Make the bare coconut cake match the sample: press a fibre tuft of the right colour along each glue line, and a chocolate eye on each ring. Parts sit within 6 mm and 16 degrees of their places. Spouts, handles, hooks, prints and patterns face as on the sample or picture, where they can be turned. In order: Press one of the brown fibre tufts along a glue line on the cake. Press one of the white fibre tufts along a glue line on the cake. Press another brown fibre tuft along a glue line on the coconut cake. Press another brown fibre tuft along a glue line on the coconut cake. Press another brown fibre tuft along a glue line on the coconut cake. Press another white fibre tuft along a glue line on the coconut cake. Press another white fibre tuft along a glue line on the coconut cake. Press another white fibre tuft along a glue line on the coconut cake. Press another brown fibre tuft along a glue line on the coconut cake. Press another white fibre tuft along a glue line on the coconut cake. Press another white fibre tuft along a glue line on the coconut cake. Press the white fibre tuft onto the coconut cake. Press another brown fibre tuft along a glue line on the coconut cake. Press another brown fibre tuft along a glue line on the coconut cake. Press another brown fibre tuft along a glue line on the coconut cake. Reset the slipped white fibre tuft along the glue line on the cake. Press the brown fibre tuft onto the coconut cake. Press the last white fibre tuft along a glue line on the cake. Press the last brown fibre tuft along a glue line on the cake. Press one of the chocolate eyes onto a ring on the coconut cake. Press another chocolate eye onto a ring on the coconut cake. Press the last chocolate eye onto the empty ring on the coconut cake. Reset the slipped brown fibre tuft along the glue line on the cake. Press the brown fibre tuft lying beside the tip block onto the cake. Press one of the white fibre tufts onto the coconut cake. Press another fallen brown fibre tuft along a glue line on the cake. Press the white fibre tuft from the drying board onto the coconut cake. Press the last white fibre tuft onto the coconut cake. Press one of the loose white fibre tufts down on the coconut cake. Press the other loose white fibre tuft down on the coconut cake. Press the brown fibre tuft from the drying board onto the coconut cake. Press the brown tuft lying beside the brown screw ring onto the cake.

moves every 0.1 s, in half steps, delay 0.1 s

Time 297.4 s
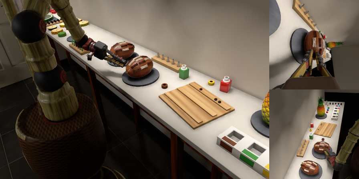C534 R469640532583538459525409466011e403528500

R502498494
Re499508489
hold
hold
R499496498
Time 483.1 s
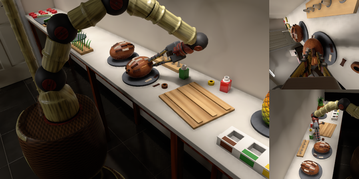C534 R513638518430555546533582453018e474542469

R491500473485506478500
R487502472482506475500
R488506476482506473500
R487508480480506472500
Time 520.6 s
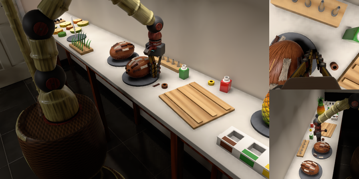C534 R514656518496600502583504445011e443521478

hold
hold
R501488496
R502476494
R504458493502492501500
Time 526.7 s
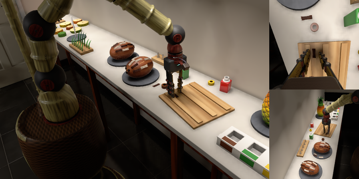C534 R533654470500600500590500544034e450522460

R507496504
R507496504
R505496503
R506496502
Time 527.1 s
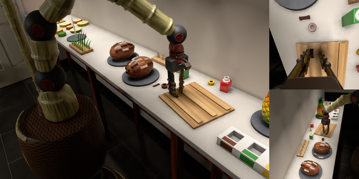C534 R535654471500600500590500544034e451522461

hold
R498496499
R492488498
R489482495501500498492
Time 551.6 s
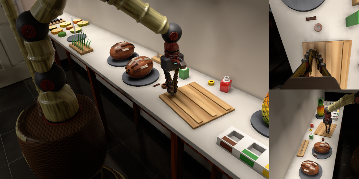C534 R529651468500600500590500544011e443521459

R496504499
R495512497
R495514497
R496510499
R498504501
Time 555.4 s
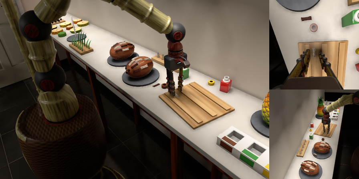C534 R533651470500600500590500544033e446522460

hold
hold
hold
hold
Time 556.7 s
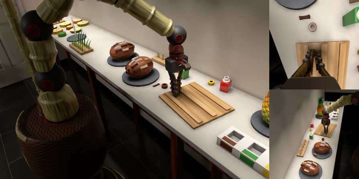C534 R534655470500600500590500544006e449525460

R498502499
R498500499
R500500500
R502500501
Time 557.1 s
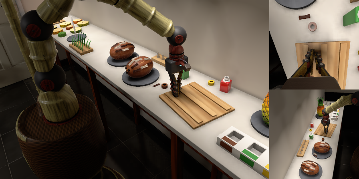C534 R534655470500600500590500544006e450525460

R503500503
R503500503
hold
R502500501
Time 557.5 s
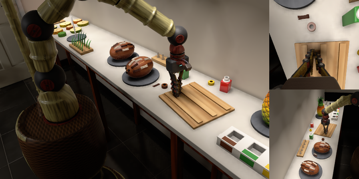C534 R535655471499600500590501544006e450525461

R503500503
hold
hold
R500500500
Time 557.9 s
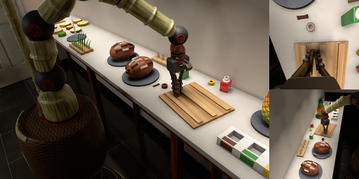C534 R536655471499600500590501544006e451525461

R500494500
R498488499501500498507
R494480498
R491478496500500500513
R491484496
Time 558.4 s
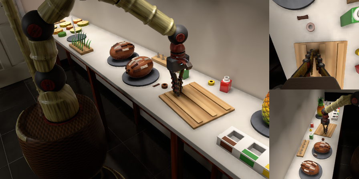C534 R536653471500600500590500544008e449524460

R491492496
hold
hold
hold
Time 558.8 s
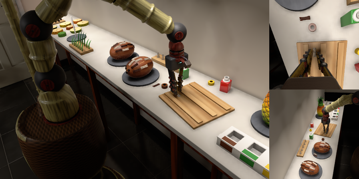C534 R535652470500600500590500544019e448523460

R496506499503500495500
R496514499505500489500
R494514498
R498508499501500496500
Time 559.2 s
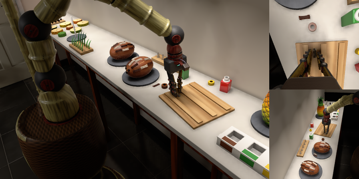C534 R534654470505600502590495544019e446523459

R498508499
R498506499
R498502499
hold
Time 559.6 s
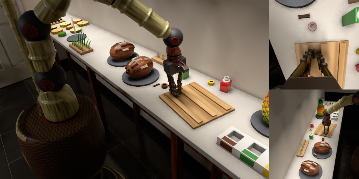C534 R534656470505600502590495544019e447524459

hold
R498500501500500500497
R498498501
hold
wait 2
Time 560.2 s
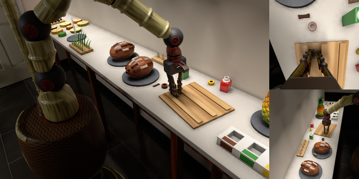C534 R534656470505600502590495544016e447524459

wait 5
R498496499
hold
hold
hold
R498494499
hold
hold
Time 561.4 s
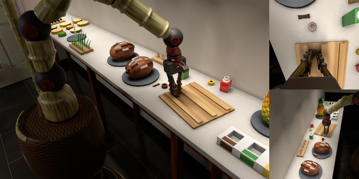C534 R534655470505600502590495544015e447524459

hold
R498496499500500500494
hold
hold
hold
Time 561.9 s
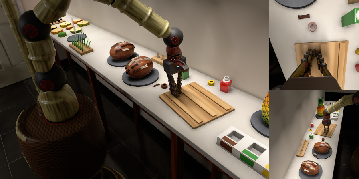C534 R534655470505600502590495544011e447523459

R498498499500500500497
hold
R498494499500500500503
R498484499
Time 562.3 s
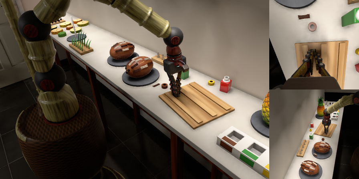C534 R534655470505600502590495544006e447523459

R493470504501504496500
R484454514500508492500
R472444528497514487500
R460440541496520482500
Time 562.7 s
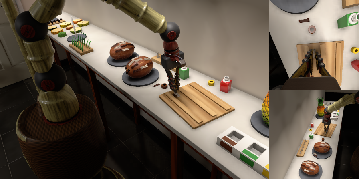C534 R531647473511599501592490538008e438519460

R454442550495522480500
R453446554495524480500
R455450554495526478500
R455456552496526476500
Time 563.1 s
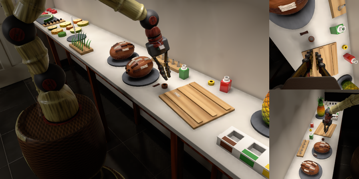C534 R522635485527596494594476522008e419513461

R456460550497526479500
R456462550497528479500
R458466549497528479500
R458470549497526479500
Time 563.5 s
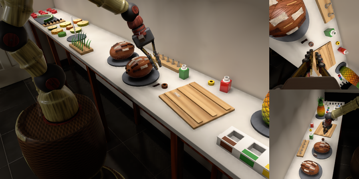C534 R512627496541590483591459505008e407513460

R458472549495526478500
R460474550495528478500
R460478551497528479500
R458480551498526477500
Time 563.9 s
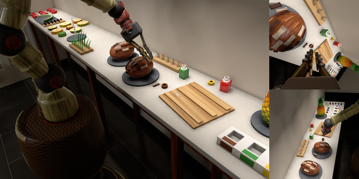C534 R504622508551581471582444489008e405515462

R456484550496526476500
R457486553495526478500
R457492555495526478500
R457496555497526479500
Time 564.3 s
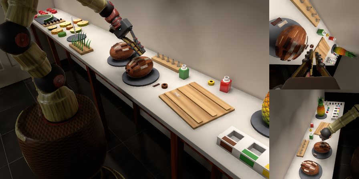C534 R494619520558569457567429477008e408518472

R454504556497528479500
R454512558495528478500
R454524558495526478500
R454538556495526478500
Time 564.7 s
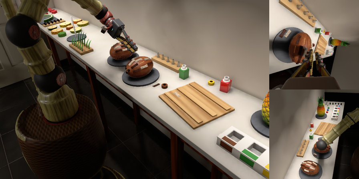C534 R484622534559557443548418468008e412524491

R460550550495526478500
R469562539497524481500
R482560522497518487500
R494546507498512491500
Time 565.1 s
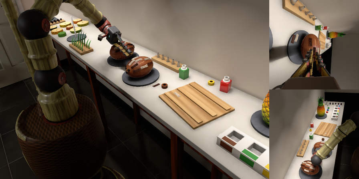C534 R477634544556546431530411465008e414537511

R501528496500506494500
R502514492
R502504492502502501500
hold
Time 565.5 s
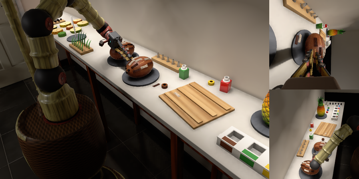C534 R478638543555544429526410464008e416540514

R501498498500500500500
Re497518495
Re497516495
hold
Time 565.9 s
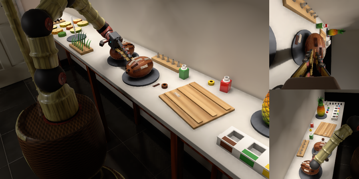C534 R478639543555544429526410464008e416541514

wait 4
R499496496
hold
hold
hold
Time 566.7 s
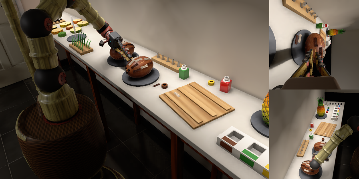C534 R478639543555544429526410464008e416541514

R499494504507502504510
R499492512514504508500
R502492517520506509500
R508496517524508512500
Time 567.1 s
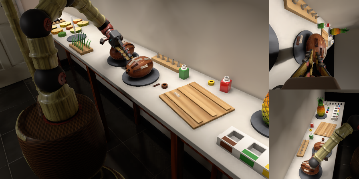C534 R478638546551553432529415456013e416539511

R512498516527508515500
R515500514531510516500
R515500512531510516500
R516502510531510516500
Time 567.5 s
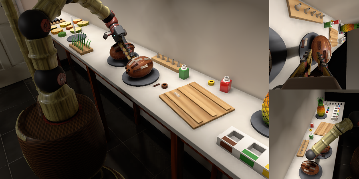C534 R481639549541570441534428439018e418536507

R516504510531510516500
R514506508531510516500
R515506506531510516500
R513508505531508516500
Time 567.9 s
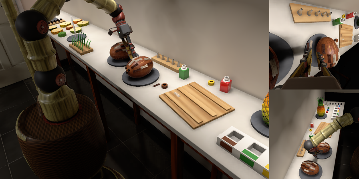C534 R485640552527586456536449422018e421532501

R513510505531508514500
R512512503531510514500
R512514503531510516500
R512516501531510516500
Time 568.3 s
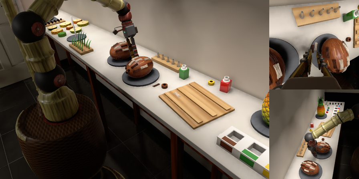C534 R487644553514596476534472410018e424529494

R510518501529508514500
R508516500526508513500
R504514499518506509500
R502510499513504505500
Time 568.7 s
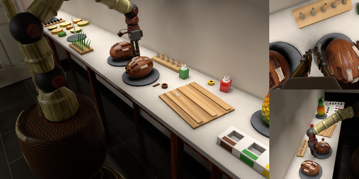C534 R490649554502600496529496405018e427529487

R499506498507502504500
R499500496
R499498498502500501500
hold
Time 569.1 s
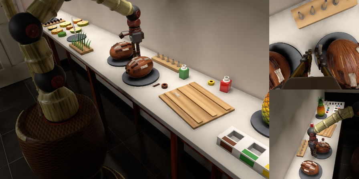C534 R490650554500600500529500404018e427529487

hold
hold
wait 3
R500508500500502500500
R499518502500504500500
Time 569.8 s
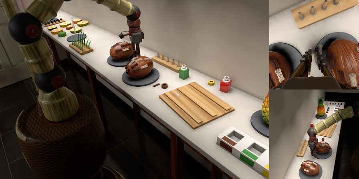C534 R490651554500600500528500404018e428529487

R499518502500504500500
R498508499
R497502495
R499500496
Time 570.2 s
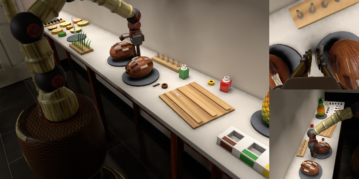C534 R490654555500600500526500404018e429530488

Re500512500
hold
hold
hold
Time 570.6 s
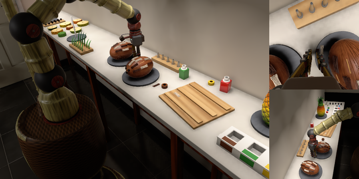C534 R490654555500600500526500404018e429531488

hold
R499498498
hold
R499500498
hold
R499500498
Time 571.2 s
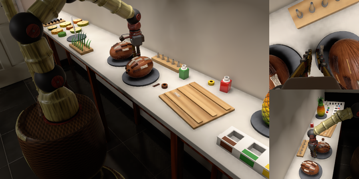C534 R490654555500600500526500404018e429531488

hold
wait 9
R497498497
R493498496
R489498495
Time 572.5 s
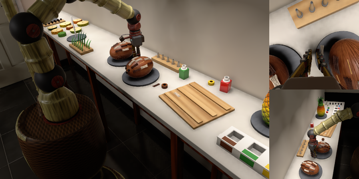C534 R490655555500600500526500404018e429531488

R487498493
R486498492
R485498494
R487498495
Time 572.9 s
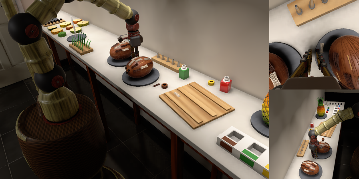C534 R487655554500600500526500404018e427531487

R489498495
R491498496
hold
R497498497
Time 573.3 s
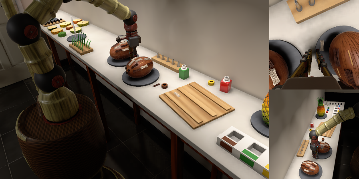C534 R485655553500600500526500404018e426530486

hold
hold
R499488496
R499480496
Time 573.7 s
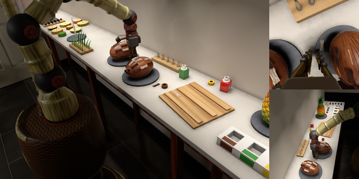C534 R485655553500600500526500404018e425530486

R502480492
R504486486
R505492483498500499500
R505496483494500498500
